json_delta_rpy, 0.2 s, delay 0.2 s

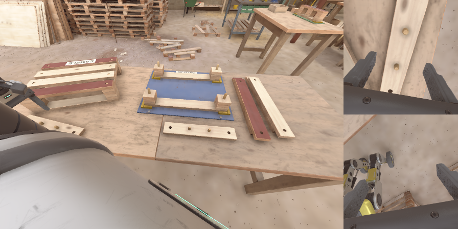R 263 -385 312, 0 0 -100, 0 -100 0, 110. L 90 625 88, 0 0 -100, -97 -24 0, 76. Base. Head 29 52. Camera 106 36 435, 54 30 -78, 48 -88 0

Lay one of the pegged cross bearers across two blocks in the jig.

{}
